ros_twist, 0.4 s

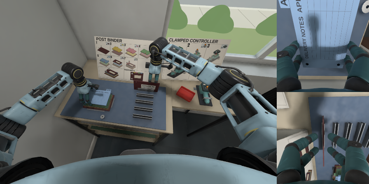R 545 -113 149, 0 0 -100, -98 19 0, 20, tips 19 -18 131, 19 18 131, -19 18 131, -19 -18 131. L 480 287 79, 0 0 -100, -98 18 0, 99, tips 19 58 131, 19 -57 132, -19 -57 131, -19 58 132. Base. Camera 125 -2 650, 54 -3 -84, -5 -100 0

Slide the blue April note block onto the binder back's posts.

right_twist: {linear: {x: -0.004, y: 0.002, z: -0.057}, angular: {x: 0.00, y: 0.00, z: 0.00}}
right_gripper: {position: 0.020}
right_thumb: {thumb_x: 0.000, thumb_y: 0.000, thumb_z: 0.000}
right_index: {index_x: 0.000, index_y: 0.000, index_z: 0.000}
right_middle: {middle_x: 0.000, middle_y: 0.000, middle_z: 0.000}
right_ring: {ring_x: 0.000, ring_y: 0.000, ring_z: 0.000}
left_twist: {linear: {x: 0.001, y: 0.001, z: -0.019}, angular: {x: -0.02, y: -0.04, z: 0.00}}
left_gripper: {position: 0.084}
left_thumb: {thumb_x: 0.000, thumb_y: 0.000, thumb_z: 0.000}
left_index: {index_x: 0.000, index_y: 0.000, index_z: 0.000}
left_middle: {middle_x: 0.000, middle_y: 0.000, middle_z: 0.000}
left_ring: {ring_x: 0.000, ring_y: 0.000, ring_z: 0.000}
cmd_vel: {linear: {x: 0.000, y: 0.000}, angular: {z: 0.000}}
